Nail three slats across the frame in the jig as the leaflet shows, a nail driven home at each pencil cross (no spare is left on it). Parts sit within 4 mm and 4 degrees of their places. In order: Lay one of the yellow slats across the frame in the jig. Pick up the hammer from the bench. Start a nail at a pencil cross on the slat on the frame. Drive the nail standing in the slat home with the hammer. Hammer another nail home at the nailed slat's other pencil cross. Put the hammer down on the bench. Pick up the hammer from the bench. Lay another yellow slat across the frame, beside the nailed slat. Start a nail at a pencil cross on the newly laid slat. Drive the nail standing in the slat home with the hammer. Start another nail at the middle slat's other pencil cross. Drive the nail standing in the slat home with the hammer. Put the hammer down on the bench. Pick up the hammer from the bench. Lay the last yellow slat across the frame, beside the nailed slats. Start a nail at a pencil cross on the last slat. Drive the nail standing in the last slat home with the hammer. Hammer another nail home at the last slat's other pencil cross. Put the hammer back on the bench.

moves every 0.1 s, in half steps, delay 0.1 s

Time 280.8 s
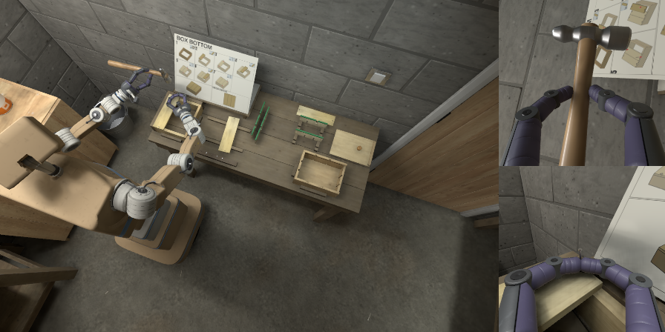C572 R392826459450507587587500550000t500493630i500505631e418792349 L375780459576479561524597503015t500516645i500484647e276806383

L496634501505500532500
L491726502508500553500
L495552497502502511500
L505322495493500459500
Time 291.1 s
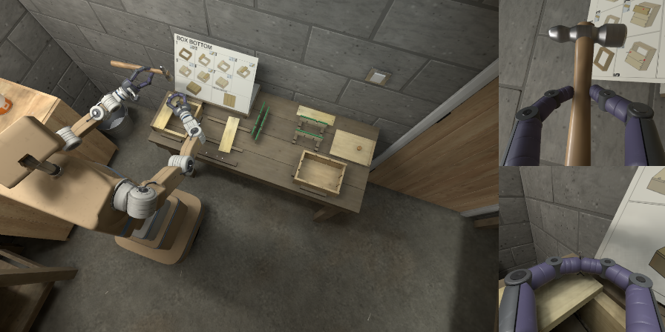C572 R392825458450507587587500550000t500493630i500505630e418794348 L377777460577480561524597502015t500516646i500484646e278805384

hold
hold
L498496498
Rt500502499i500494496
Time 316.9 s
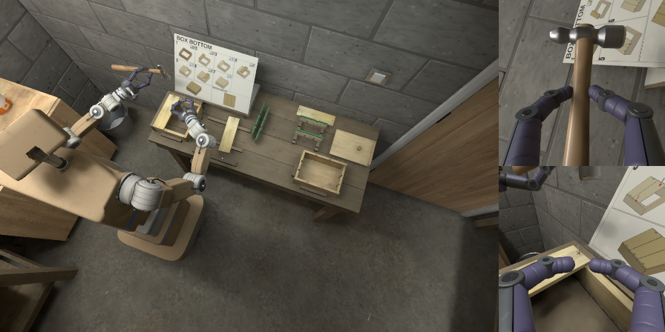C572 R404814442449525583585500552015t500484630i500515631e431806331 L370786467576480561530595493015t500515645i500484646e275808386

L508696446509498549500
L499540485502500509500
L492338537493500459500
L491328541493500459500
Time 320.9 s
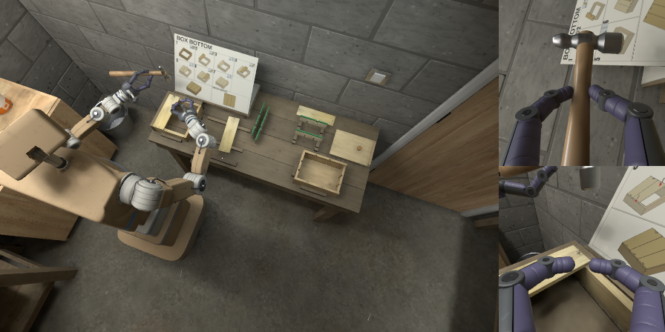C572 R404814442449525583585500552015t500484630i500515631e431807330 L371798463578485561521598497015t500516646i500484646e274810382

L487336538497500460500e513482534
L487330540497500458500
L494446509499500485500
L508616467502500529500
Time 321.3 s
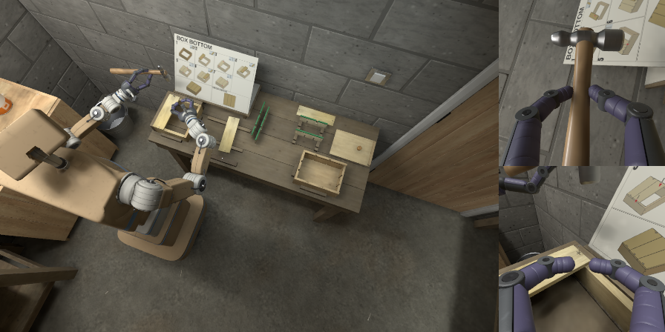C572 R404814442449525583585500552015t500484630i500515631e431806330 L370787466576479561530595496015t500516645i500484646e275809385

L512696447505500550500
L499536487502500509500
L487336538495500458500
L487330540497500458500
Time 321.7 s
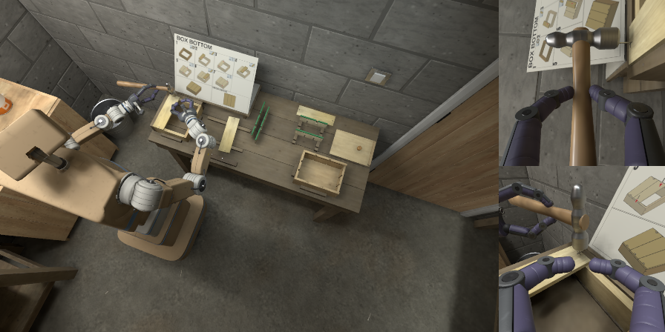C572 R403814442449525583585500552015t500484630i500515631e431807330 L371808460579491561514599497015t500516646i500484646e273811380

L494452507501500488500
L508616467502500529500
L514696448505500550500e484514472
L501536488502500509500
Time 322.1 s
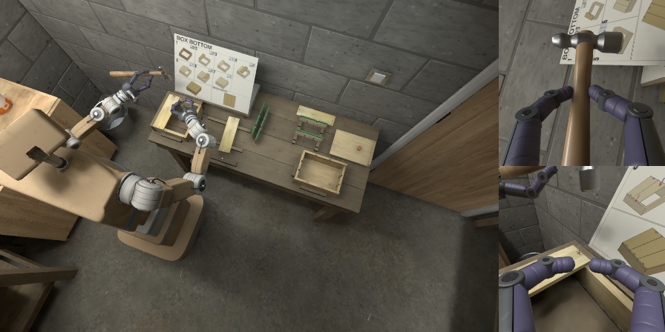C572 R404814442449525583585500552015t500484630i500515631e431806330 L371798463578486561521598496015t500516646i500484646e274810382

L487338538497500460500
L487328538497500458500
L495454505499500487500
L505614468502500527500
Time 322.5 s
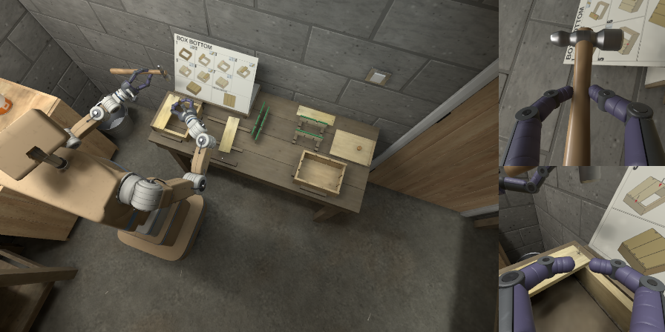C572 R404814442449525583585500552015t500484630i500515631e431806330 L370788466576479561529596496015t500516646i500484646e275809384

L512696449505500548500
L501536488502500509500
L490338537497500460500e512482536
L487330538497500460500e513480540
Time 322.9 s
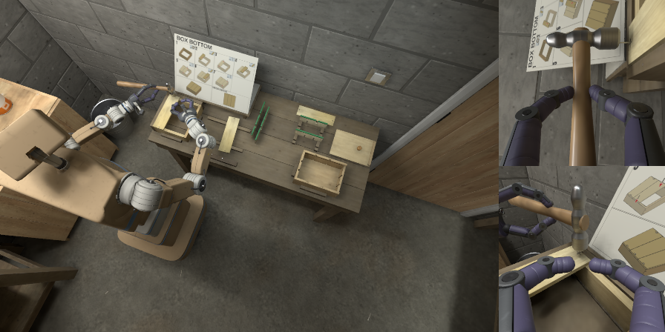C572 R403814442449525583585500552015t500484630i500515631e431807330 L371808460579491561513599497015t500516646i500484646e273812380

L494446509499500487500
L507616469502500527500
L512696447505500548500
L499542485502500511500
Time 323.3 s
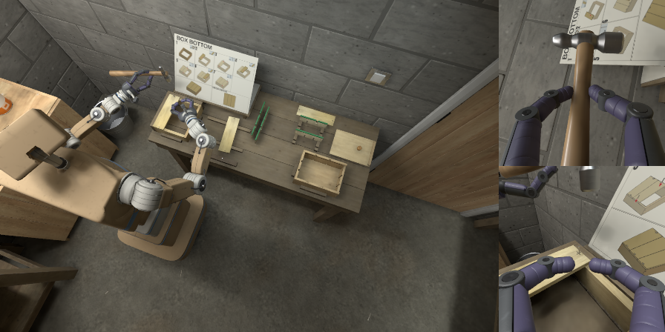C572 R404814442449525583585500552015t500484630i500515631e431806330 L371798463578485561521598496015t500516646i500484646e273810383

L487336538497500460500
L489330540497500458500
L493428513
L496486499
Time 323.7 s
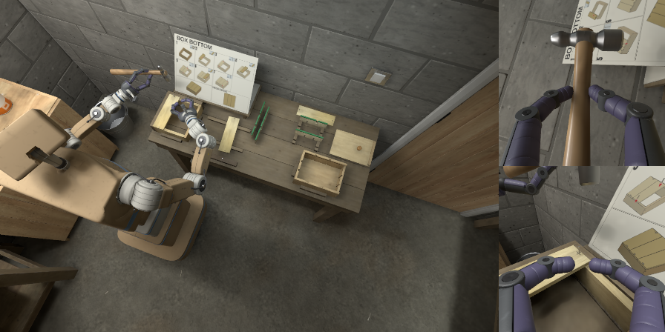C572 R404814442449525583585500552015t500484630i500515631e431806330 L370788466576479561529596496015t500516646i500484646e275809384

hold
hold
hold
L499496496503500497500
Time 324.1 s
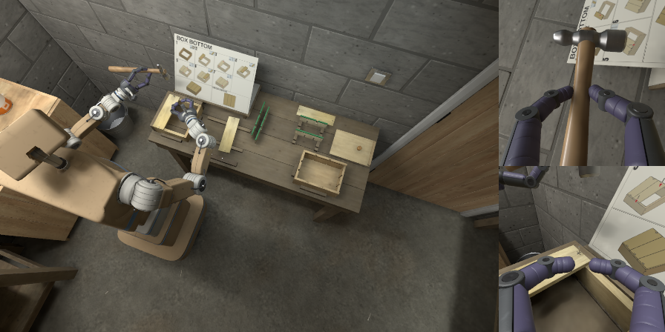C572 R404814442449525583585500552015t500484630i500515631e431807330 L370787466576479561530595496015t500516645i500484646e275809384

L499516487504500501500
L508624463503500530500
L514698448503500550500
L501542486502500511500
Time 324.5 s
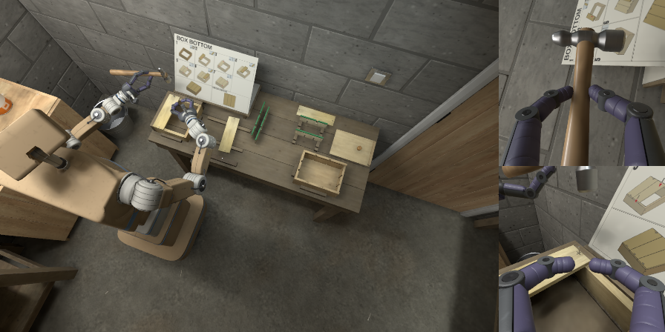C572 R404814442449525583585500552015t500484630i500515631e431806330 L371798463577484561522598498015t500516645i500484646e274811382

L487336538499500459500e510482535
L487326540497500458500
L494452507499500487500
L508616467502500529500
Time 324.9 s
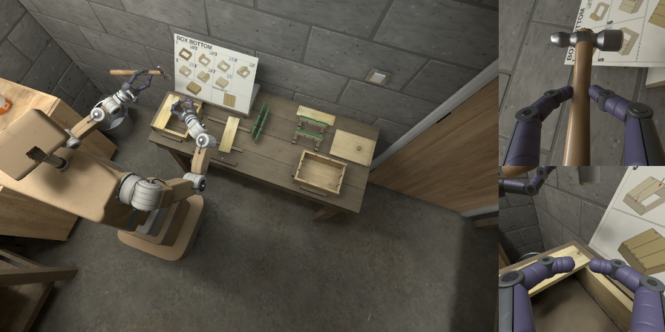C572 R404814442449525583585500552015t500484630i500515631e431806331 L370788465576478561530595498015t500516646i500484646e274809384

L514696448503500550500
L501544486502500511500
L487334538499500459500
L485330540497502458500
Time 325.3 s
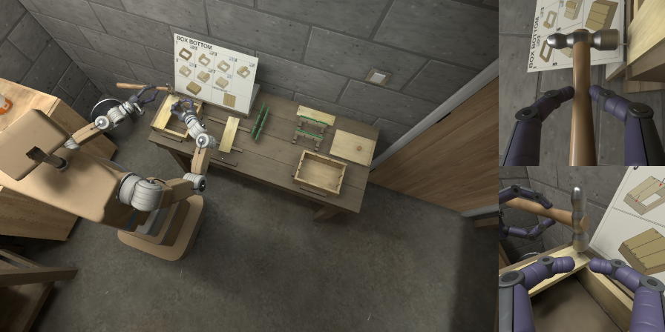C572 R403814442449525583585500552015t500484630i500515631e431807330 L371809460578490561514599499015t500516646i500484646e273812380

L494446509499502485500
L507616469502500529500
L514696448503498550500
L501536486500500508500
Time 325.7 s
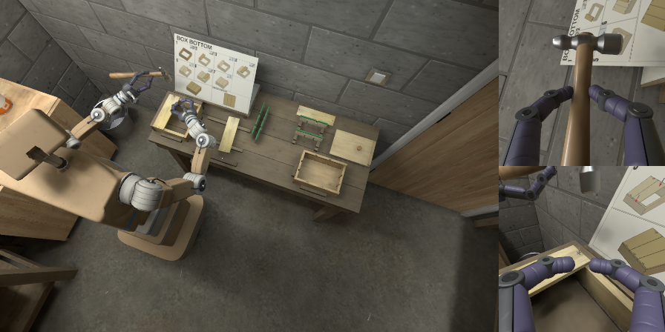C572 R404814442449525583585500552015t500484630i500515631e431806330 L371799463578484561521598498015t500516646i500484646e274811382

L487332538499500459500e510482537
L487330540499500459500e511480540
L494446509499500487500e505494513
L507616469502500529500
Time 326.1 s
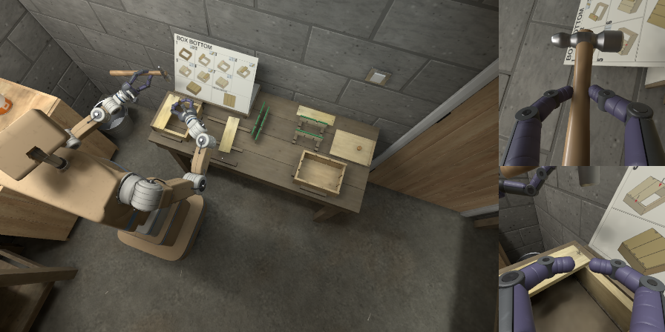C572 R404814442449525583585500552015t500484630i500515631e431806330 L370788465576478561530595498015t500516645i500484646e274809384

L514694448503500548500
L499542485500500510500
L486336536499500461500
L485328540499500459500
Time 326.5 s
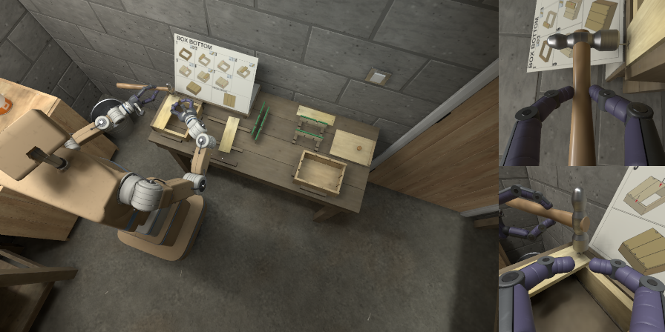C572 R403814442449525583585500552015t500484630i500515631e431807330 L371809460578491561514599498015t500516646i500484646e273812380

L494446509499502485500
L509616469502500527500
L514696448503500548500
L502542484502500511500
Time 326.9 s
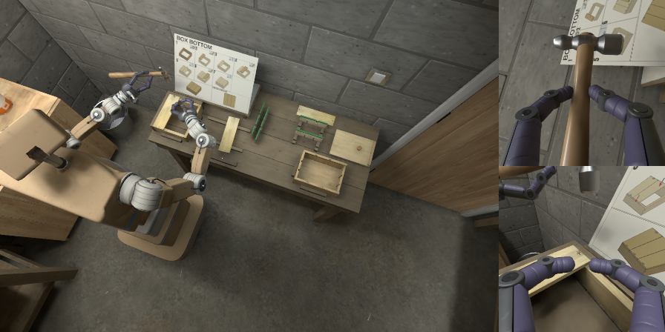C572 R404814442449525583585500552015t500484630i500515631e431807330 L371798463577484561522598498015t500516645i500484646e274811382

L487332538499500459500t500473486e510482537
L487326540497500458500e511480540
L494448509499500487500e506492512
L507616469502500529500
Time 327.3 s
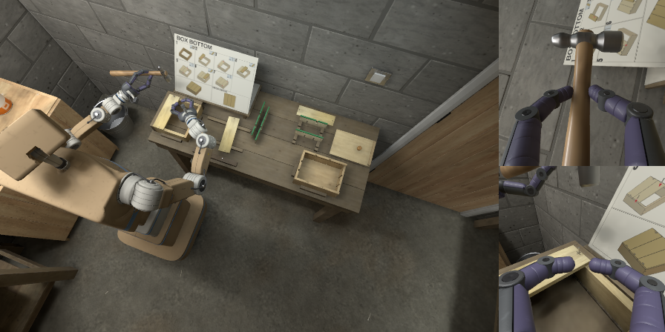C572 R404814442449525583585500552015t500484630i500515631e431807331 L370788465576478561530595497015t500516646i500484646e274810384

L514696448503500550500
L499542485502500509500
L488336536499500459500
L487326540497500458500
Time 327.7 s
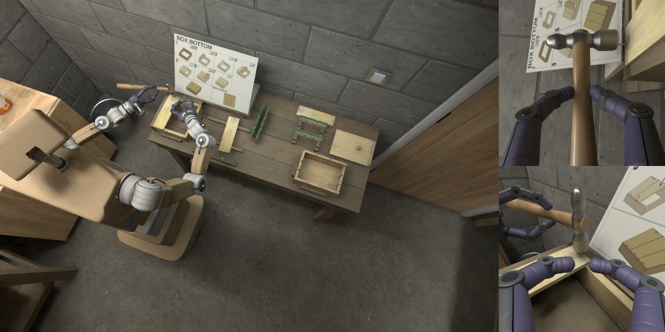C572 R403814442449525583585500552015t500484630i500515631e431807330 L371809459579490561513599498015t500517646i500485646e273812380

L493424515
L496488499
hold
hold
